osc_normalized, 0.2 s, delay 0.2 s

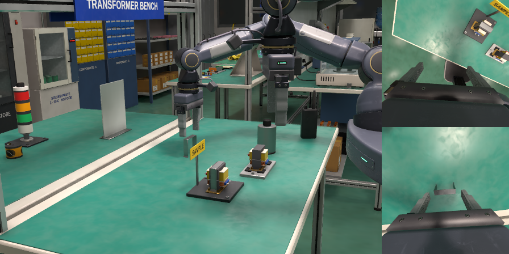R 640 -198 84, 0 0 -100, 43 90 0, 79. L 438 264 238, 0 0 -100, 0 -100 0, 110. Base. Camera 569 1132 429, 5 -97 -24, -100 -4 -2

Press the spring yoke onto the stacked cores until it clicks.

[0.000, 0.002, -0.089, 0.000, 0.000, 0.000, -0.33, 0.000, 0.000, 0.000, 0.000, 0.000, 0.000, -1.00, 0.000, 0.000, 0.000]
